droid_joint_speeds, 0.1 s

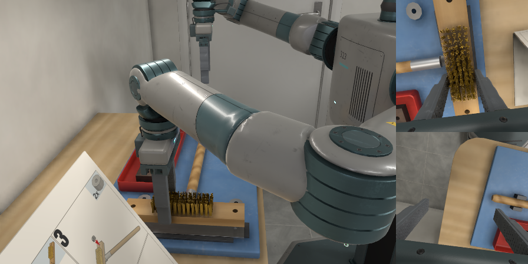R joints 106 66 -81 126 -70 105 -106, 444 -346 169, 0 0 -100, 20 98 0, 128. L joints 94 39 -86 101 -86 95 -133, 612 205 67, 0 0 -100, 25 97 0, 49. Torso joints 554. Camera 613 765 505, -11 -89 -44, -99 14 -4

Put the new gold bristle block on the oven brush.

[0.00, 0.00, 0.00, 0.00, 0.00, 0.00, 0.00, 0.00, -0.04, 0.01, -0.01, 0.02, -0.04, -0.03, 0.01, 0.72, 0.000]
